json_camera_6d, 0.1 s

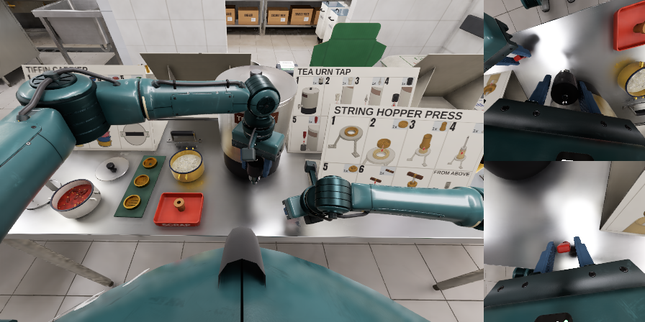R 152 138 583, -10 34 93, 97 -19 17, 37. L 36 18 539, 1 67 74, -88 -35 33, 50. Base. Head 0 48. Camera 561, 0 -67 -74
{"right": {"position": [0.152, 0.138, 0.583], "rotation": [-0.236, -0.920, 0.314, 0.967, -0.188, 0.174], "gripper": 0.037}, "left": {"position": [0.036, 0.018, 0.539], "rotation": [-0.481, 0.651, -0.587, -0.876, -0.352, 0.329], "gripper": 0.050}, "base": [0.000, 0.000, 0.000], "head": [0.000, 0.838]}

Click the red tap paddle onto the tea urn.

{"right": {"position": [0.152, 0.138, 0.583], "rotation": [-0.236, -0.920, 0.313, 0.967, -0.188, 0.174], "gripper": 0.037}, "left": {"position": [0.036, 0.018, 0.539], "rotation": [-0.022, 0.741, -0.671, -1.000, -0.016, 0.015], "gripper": 0.050}, "base": [0.000, 0.000, 0.000], "head": [0.001, 0.837]}
